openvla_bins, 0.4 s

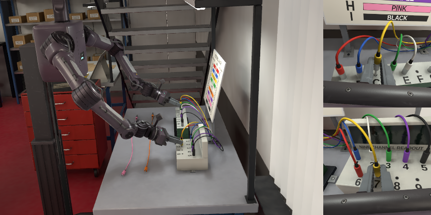R 87 162 1677, 91 31 27, 17 31 -94, 12. L 104 -19 2059, 91 41 -4, -18 31 -93, 12. Base. Camera 1630, -5 -95 -32

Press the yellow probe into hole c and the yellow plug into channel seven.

128 140 132 129 128 127 0 129 150 135 128 128 128 0 128 128 128
